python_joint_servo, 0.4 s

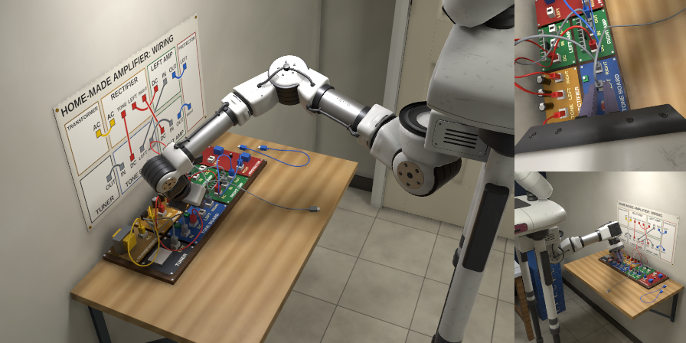R joints 22 104 -114 89 88 -98 153, 772 41 72, 0 -58 -81, -100 0 -1, 13. Torso joints 679. Base. Camera 150 935 959, 36 -72 -59, -90 -43 -3
arm.servo_j([0.388, 1.807, -1.998, 1.558, 1.540, -1.712, 2.679])
arm.gripper.move(0.013)
torso.move(0.679)
base.move(0.000, 0.000, 0.000)

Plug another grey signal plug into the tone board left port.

arm.servo_j([0.385, 1.791, -2.006, 1.553, 1.528, -1.705, 2.683])
arm.gripper.move(0.000)
